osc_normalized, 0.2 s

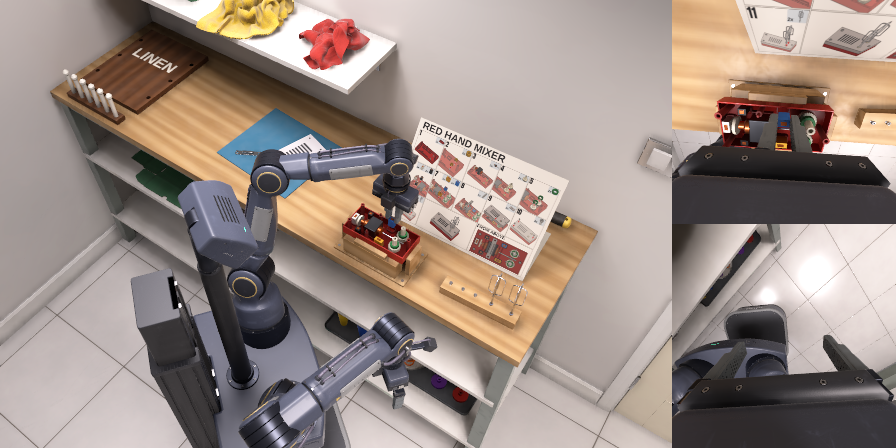R 296 -242 67, 0 0 -100, -1 -100 0, 110. L 456 165 132, -1 1 -100, 60 -80 -1, 17. Base. Camera 17 -838 1484, 17 60 -79, 95 -30 -2

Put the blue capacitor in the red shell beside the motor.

[0.000, 0.000, 0.000, 0.000, 0.000, 0.000, -1.00, 0.002, -0.001, -0.049, 0.000, 0.000, 0.000, 0.80, 0.000, 0.000, 0.000]
